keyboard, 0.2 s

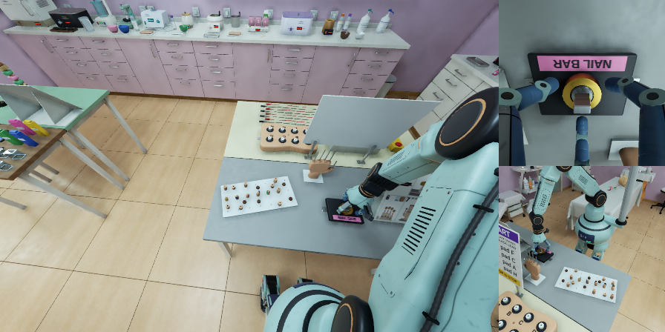R 443 714 292, 0 100 -2, -81 1 58, 68, tips 0 -42 146, 36 21 146, -36 21 146. Base. Camera 763, 0 81 59, 100 0 0

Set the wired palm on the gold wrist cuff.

> a1 r34 w1 e1 x6 thumb 0 5 1 index -6 -3 1 middle 4 -3 1
